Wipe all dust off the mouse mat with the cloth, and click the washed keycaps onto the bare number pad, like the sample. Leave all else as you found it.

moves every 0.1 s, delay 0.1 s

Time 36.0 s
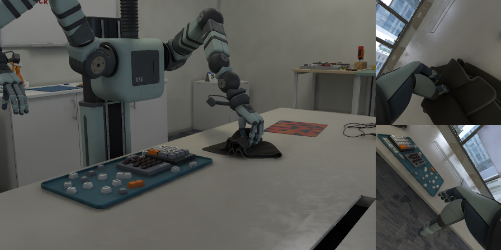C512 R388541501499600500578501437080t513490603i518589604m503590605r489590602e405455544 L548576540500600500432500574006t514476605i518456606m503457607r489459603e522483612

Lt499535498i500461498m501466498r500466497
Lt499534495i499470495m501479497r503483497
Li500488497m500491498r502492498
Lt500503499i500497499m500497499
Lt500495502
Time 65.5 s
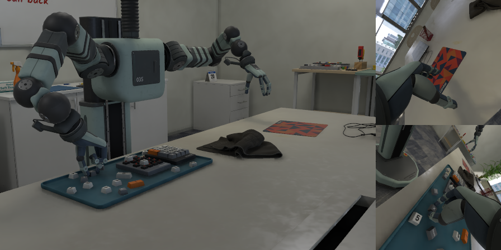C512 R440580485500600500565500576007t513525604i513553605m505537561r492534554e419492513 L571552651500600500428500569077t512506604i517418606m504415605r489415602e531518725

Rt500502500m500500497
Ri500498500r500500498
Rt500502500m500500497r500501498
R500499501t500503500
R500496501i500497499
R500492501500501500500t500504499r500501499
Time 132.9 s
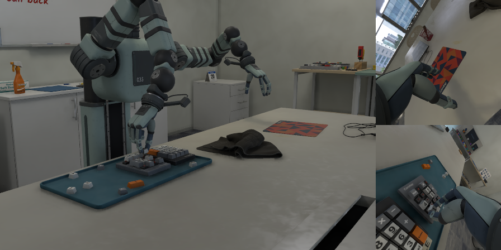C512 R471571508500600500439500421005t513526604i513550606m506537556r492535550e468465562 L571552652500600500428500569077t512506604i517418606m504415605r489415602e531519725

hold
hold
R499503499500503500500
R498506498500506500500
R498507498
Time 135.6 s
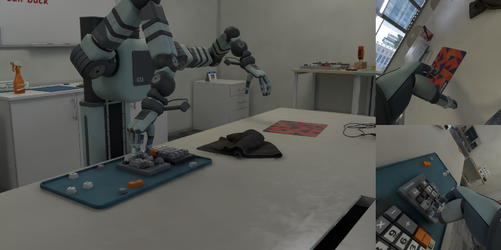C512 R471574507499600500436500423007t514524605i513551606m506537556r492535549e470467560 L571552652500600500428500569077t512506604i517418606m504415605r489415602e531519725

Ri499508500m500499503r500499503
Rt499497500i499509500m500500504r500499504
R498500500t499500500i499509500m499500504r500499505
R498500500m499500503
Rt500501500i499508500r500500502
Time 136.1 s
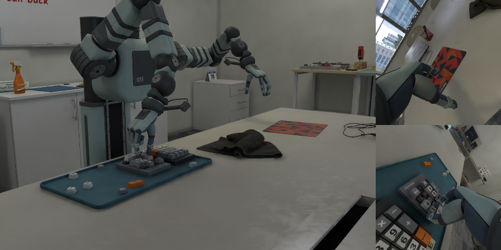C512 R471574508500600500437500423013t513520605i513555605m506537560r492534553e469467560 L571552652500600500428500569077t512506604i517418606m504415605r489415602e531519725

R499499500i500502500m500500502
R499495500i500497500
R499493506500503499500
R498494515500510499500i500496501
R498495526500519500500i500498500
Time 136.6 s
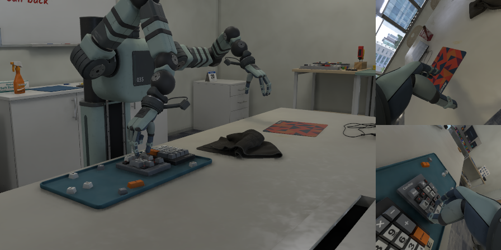C512 R471573508500600500435500424014t513521605i512560605m505536562r492534555e469466561 L571552651500600500428500569077t512506604i517418606m504415605r489415602e531519725

R498495535500526501500
R498497538500527500500
R498499534500524500500
R498501527500519500500
R498502519500514500500
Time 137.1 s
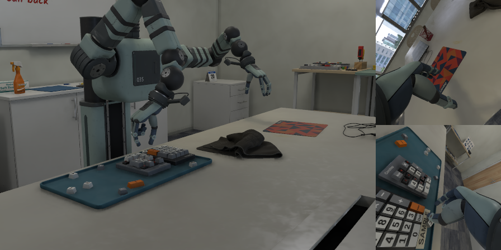C512 R470571525500600500410500457014t513521605i512558605m505537562r492534555e468463564 L571552652500600500428500569077t512506604i517418606m504415605r489415602e531519725

R498502512500508500500
R499501505
hold
R499500499501500500500
hold
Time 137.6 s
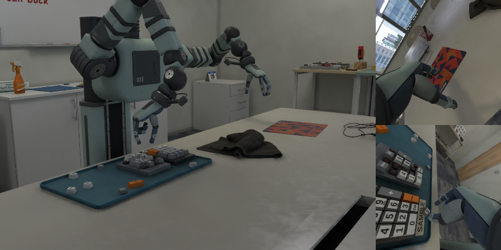C512 R470572531500600499405500469014t513521605i512558605m505537562r492534555e467464563 L571552652500600500428500569077t512506604i517418606m504415605r489415602e531519725

hold
hold
R499508501500501500500t500502500i500498500
R499515501t500505499i500496500m500500499
R499517500t500502500i500499500m500500501
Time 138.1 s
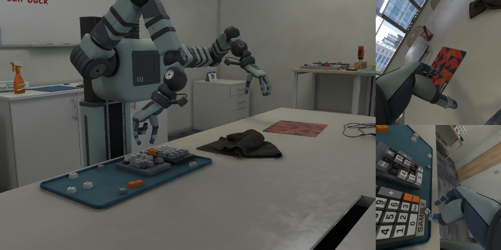C512 R470573531500600500405500470013t513521605i513558605m505537562r492534555e468464562 L571552652500600500428500569077t512506604i517418606m504415605r489415602e531519725

R499514499t500502500i500499500m500500501
R499510500t500499500m500500501
R499506500
R499503500
hold
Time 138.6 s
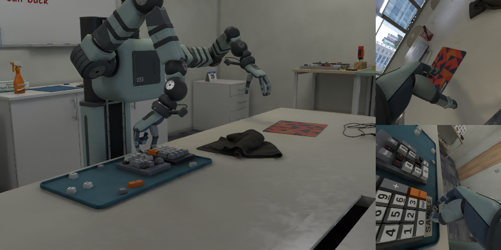C512 R470580531500600500405500470010t513523604i513556605m505536563r492534555e471469560 L571552652500600500428500569077t512506604i517418606m504415605r489415602e531519725

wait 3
R499500501
hold
R498500501
hold
hold
Rt499499500
Rt500501500i500499500
Rt499504500i500496500
hold
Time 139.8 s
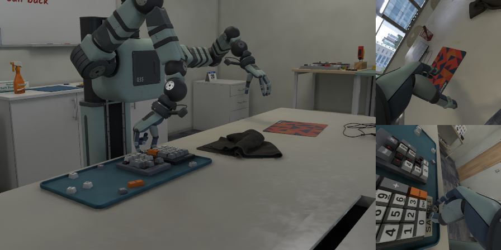C512 R470580531500600500405500470010t513523604i513555605m505536563r492534555e471469560 L571552652500600500428500569077t512506604i517418606m504415605r489415602e531519725

Rt499505500i500495500
Rt500505500i500495500
Rt500505500i500496500
Rt501504499i501496499m500500499
Rt501505498i501494498m500500497r500500498
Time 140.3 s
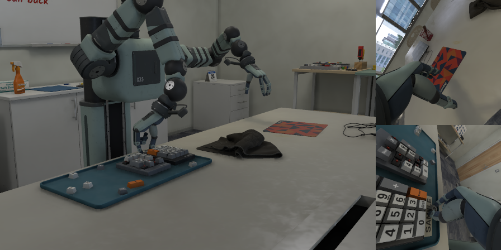C512 R470580531500600500405500470005t512527605i513552606m505536563r492534555e471469560 L571552652500600500428500569077t512506604i517418606m504415605r489415602e531519725

hold
Rt501508498i501492498m500500497r500500497
Rm500500497
hold
Rm500500497r500501498
hold
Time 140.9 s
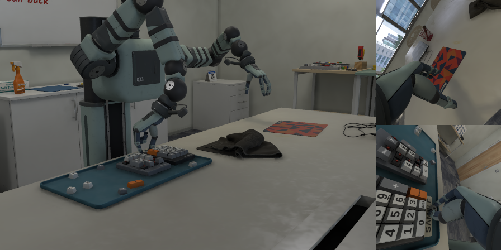C512 R470580531500600500405500470004t512527605i513551606m505537558r492534552e471469560 L571552652500600500428500569077t512506604i517418606m504415605r489415602e531519725

R499497500
R499493500
R499484498500499499500
R498477493500497499500
R495478479500489500500
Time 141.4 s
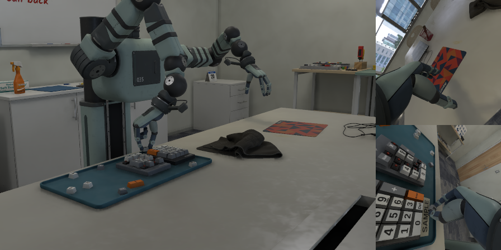C512 R470575531500600500405500469004t512527605i513551606m505537556r492535550e469467561 L571552651500600500428500569077t512506604i517418606m504415605r489415602e531519725

R492483463500480500500
R492492453500474500500
R492500452500473500500
R492505457500476500500
R493505465500480500500
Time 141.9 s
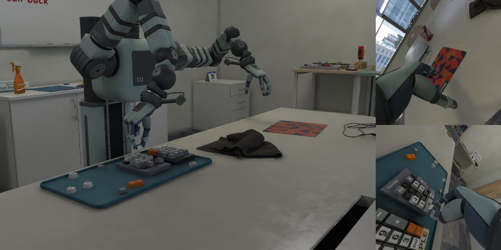C512 R467570510500600500424500435004t512527605i513551606m505537556r492535550e466463561 L571552651500600500428500569077t512506604i517418606m504415605r489415602e531519725

R495504475500485500500
R496502483499490500500
R497501492
hold
R499500500500500499500
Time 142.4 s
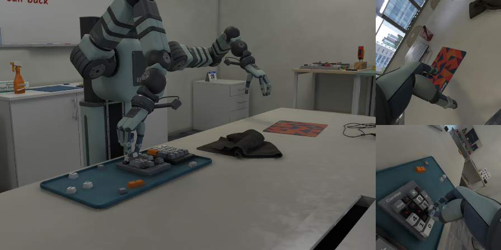C512 R465571500499600500438499421004t512527605i513551606m505537556r492535550e465465556 L571552652500600500428500569077t512506604i517418606m504415605r489415602e531519725

hold
hold
R499503500500498500500
R500506499500497500500
R500507499500497500500
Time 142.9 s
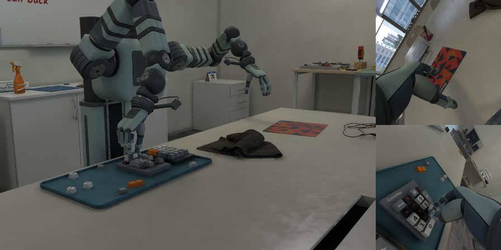C512 R465572500500600500440500420004t512527605i513551606m505537556r492535550e465465556 L571552652500600500428500569077t512506604i517418606m504415605r489415602e531519725

R499505499
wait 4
R499500500
hold
hold
Rt500504499i500496499
Rt501500500i500499500
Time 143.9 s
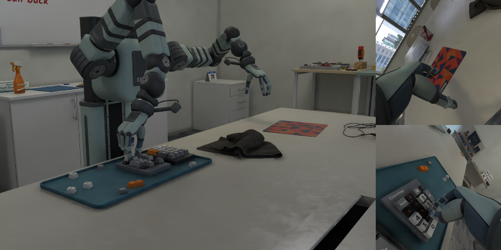C512 R465574500500600500441500419004t512527605i513551606m505537556r492535550e466467555 L571552652500600500428500569077t512506604i517418606m504415605r489415602e531519725

Rt500499500i500501500
Rt500499500
Rt500499500i500501500
Rt500498500i500501500
Rt500494500i500505500
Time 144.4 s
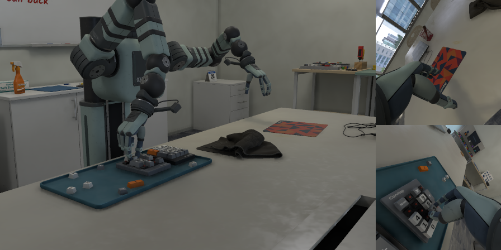C512 R465574500500600500441500419006t513526605i513553606m505537556r492535550e466467555 L571552652500600500428500569077t512506604i517418606m504415605r489415602e531519725

Rt500493499i500506499m500500502r500499503
Rt500492499i500504499r500499504
Rt500492500
Rm500500502r500500503
R499500500t500500501
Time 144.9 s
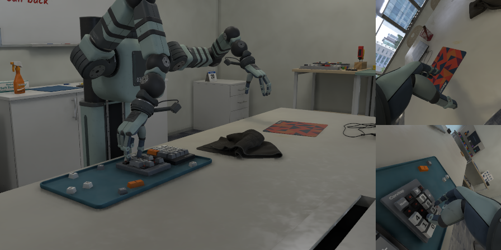C512 R465574500500600500441500419017t513518604i513558605m505537558r492534554e466467555 L571552652500600500428500569077t512506604i517418606m504415605r489415602e531519725

R499498500t500503500m500500502
R499495500t500504500m500500502
R499490495500502500500
R499484487500504500500t500502500m500500502
R498485471500508500500
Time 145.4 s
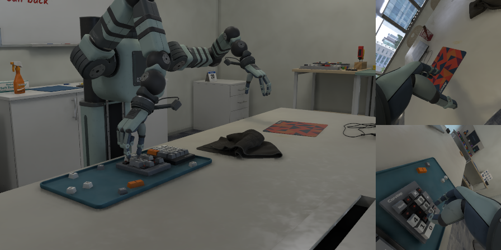C512 R466571499500600500440500420014t513520604i513558605m506536561r492534555e465466555 L571552652500600500428500569077t512506604i517418606m504415605r489415602e531519725

R498493451500514500500
R498501438500517500500
R498505434500518499500
R497506439500517499500
R497506447500515500500
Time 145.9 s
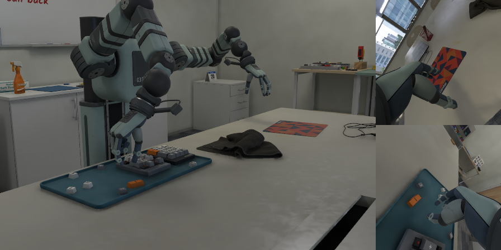C512 R465569471500600500421500439013t513521604i513558605m506536562r492534555e465476542 L571552651500600500428500569077t512506604i517418606m504415605r489415602e531519725

R498505458499512500500
R499504470499508499500
R500502482499505499500
hold
hold
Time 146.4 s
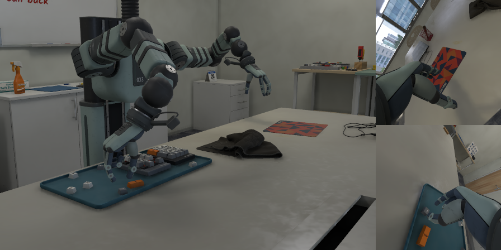C512 R465572454500600500412500453013t513521604i513558605m506536562r492534555e465495530 L571552651500600500428500569077t512506604i517418606m504415605r489415602e531519726

hold
hold
R499500500
hold
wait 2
R499507501
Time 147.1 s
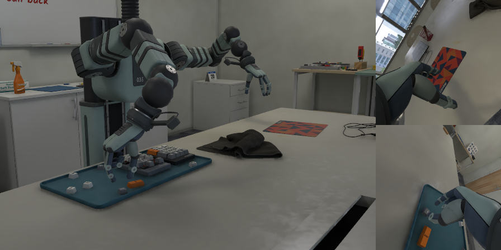C512 R465572454500600500412500453013t513521604i513558605m506536562r492534555e465495530 L571552651500600500428500569077t512506604i517418606m504415605r489415602e531519726

R498514501
R498516500
R499513500
R499510501
R499505501
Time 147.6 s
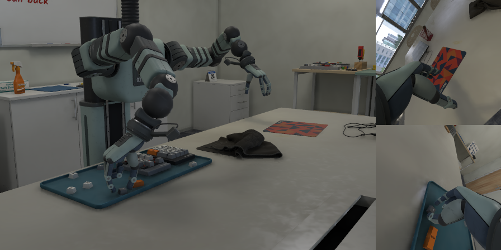C512 R465578454500600500412500453013t513521604i513558605m506536562r492534555e465499529 L571552651500600500428500569077t512506604i517418606m504415605r489415602e531519726

R499502500
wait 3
Ri500499500
hold
hold
Rt500503500i500498500
Rt500504500i500496500
Rt500504500
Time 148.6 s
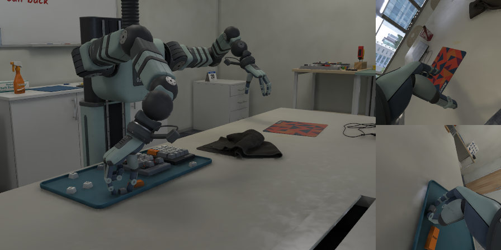C512 R464579454500600500412500453013t513522604i513557605m506536562r492534555e465500528 L571552652500600500428500569077t512506604i517418606m504415605r489415602e531519726

Rt499504500i500495500
Rt500504500i501494500
Rt500504500i501494500
Rt500504500i501492499
Rt500504500i501491499
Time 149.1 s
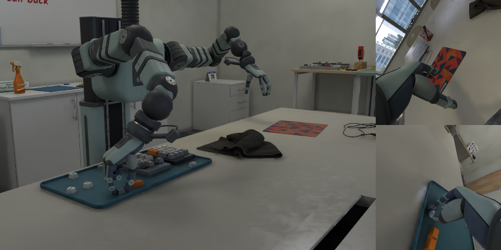C512 R464579454500600500412500453005t513528604i513555606m506536562r492534555e465500528 L571552652500600500428500569077t512506604i517418606m504415605r489415602e531519725

Rt500501500i501494499
Rt500505498i501491497m500500498r500500498
R500502501i501492497m500500497
Rt501509498i502491498r500500497
Ri501492498m500500497
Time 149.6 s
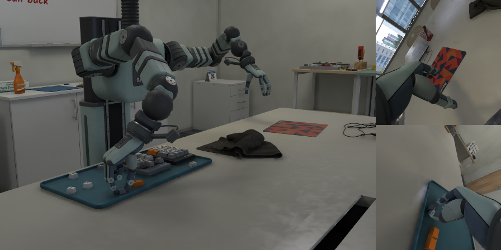C512 R464579454500600500412500453004t513528605i513552606m506537560r492534554e465500528 L571552652500600500428500569077t512506604i517418606m504415605r489415602e531519726

Rt501508498m500500497r500500498
Ri501491498r500500498
R499500501
R499497501
R500489502500496500500m500500499r500501499
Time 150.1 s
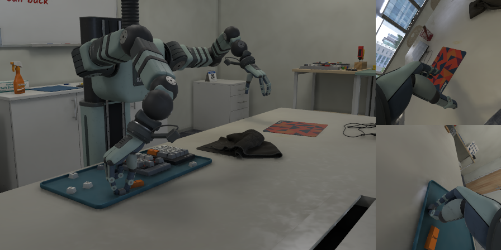C512 R465579454500600500412500453003t513529605i513552606m506537557r492534551e465500528 L571552652500600500428500569077t512506604i517418606m504415605r489415602e531519726

R500478504500489500500
R501475508500478500500
R501481512500466500500
R503489514500457499500e491458519
R503494515500454499500
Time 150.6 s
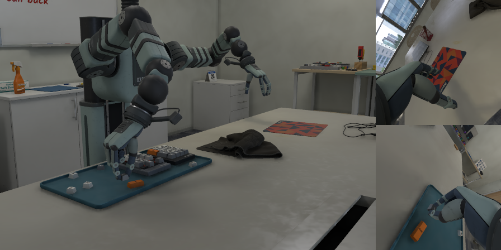C512 R465570457500600500430500428003t513528605i513552606m506537556r492535550e464484534 L571552652500600500428500569077t512506604i517418606m504415605r489415602e531519726

R503498515500454500500
R503499515500454500500
R503500515500454499500
R503500515501454499500
R503501515501453499500
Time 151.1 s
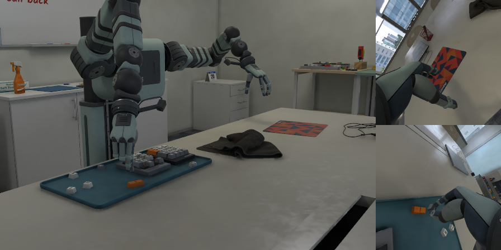C512 R467569465500600500508500400003t513528605i513551606m506537556r492535550e455470538 L571552652500600500428500569077t512506604i517418606m504415605r489415602e531519725

R503501514500453499500
R504501514500453499500
R504501514500453499500
R504501515500453499500
R503501515500454499500
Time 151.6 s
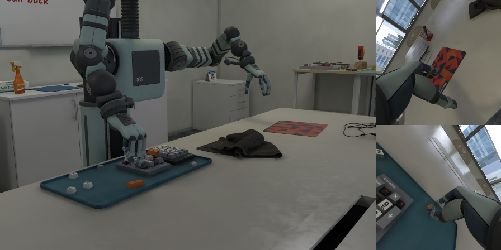C512 R470569473500600500580500441003t513528605i513551606m506537556r492535550e440470529 L571552651500600500428500569077t512506604i517418606m504415605r489415602e531519725

R503501515500453500500
R503501515500453500500
R504501515500453499500
R503501515500454499500
R502502514500457499500
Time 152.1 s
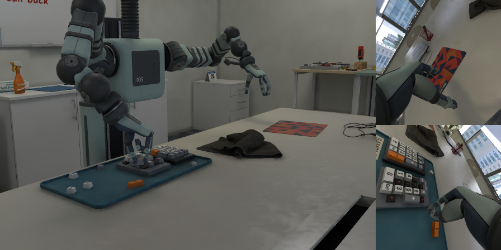C512 R472570481500600500597500523003t513528605i513551606m506537556r492535550e435481520 L571552651500600500428500569077t512506604i517418606m504415605r489415602e531519725

R502502513500462500500
R502501510500470500500e496521491
R502500508500478500500e494513493
R500499505500487500500e496507496
R499499503500495500500
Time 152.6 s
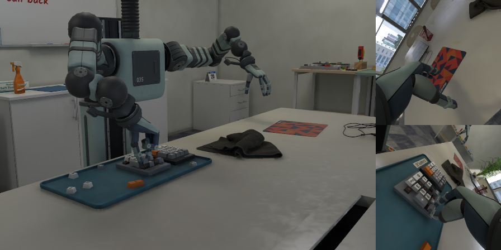C512 R473571486500600500565500576003t513528605i513551606m506537556r492535550e434493515 L571552651500600500428500569077t512506604i517418606m504415605r489415602e531519725

hold
hold
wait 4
R500499502
hold
R500500502
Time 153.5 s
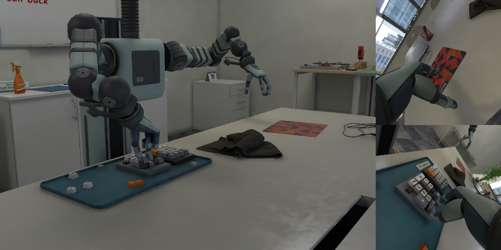C512 R473571487500600500562500579003t513528605i513551606m506537556r492535550e434493515 L571552651500600500428500569077t512506604i517418606m504415605r489415602e531519726

hold
hold
R499501502500501500500
R499503503500502500500
R500504502
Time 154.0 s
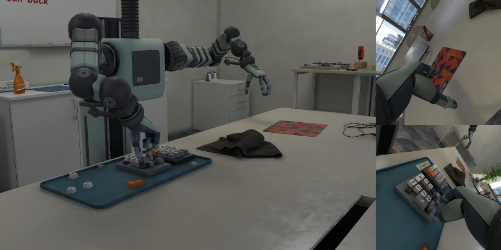C512 R473572487500600500562500578003t513528605i513551606m506537556r492535550e434493515 L571552651500600500428500569077t512506604i517418606m504415605r489415602e531519726

R500503501
hold
hold
hold
hold
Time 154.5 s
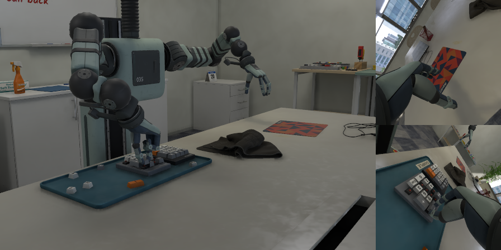C512 R473573488500600500563500578003t513528605i513551606m506537556r492535550e435493515 L570552651500600500428500569077t512506604i517418606m504415605r489415602e531519726

hold
Rt501504499i501497499
Rt500501500i500501500
Rt500499500
hold
